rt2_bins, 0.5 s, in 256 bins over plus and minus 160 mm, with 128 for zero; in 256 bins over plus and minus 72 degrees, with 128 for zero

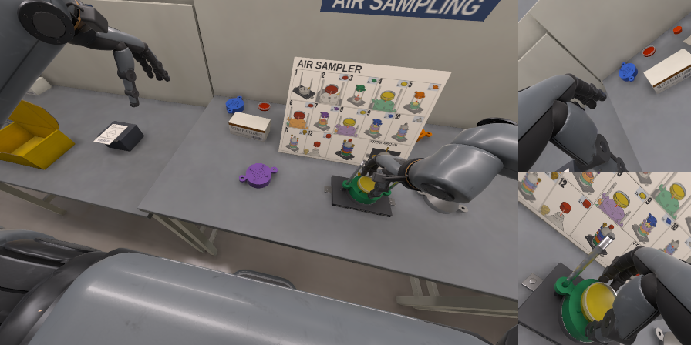R 441 -244 76, 0 -1 -100, 100 -3 0, 56, tips 16 11 124, 27 84 125, 6 84 124, -14 43 57. L 471 359 277, 0 0 -100, -100 1 0, 96, tips 17 13 122, 29 -106 123, 6 -107 125, -18 -107 121. Base. Camera 121 15 496, 57 12 -81, 20 -98 0

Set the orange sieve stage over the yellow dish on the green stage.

0 130 116 183 130 126 125 0 128 109 127 130 145 127 128 145 128 128 126 135 128 128 128 128 128 128 0 128 128 128 128 128 128 128 128 128 128 128 128 128 128 128
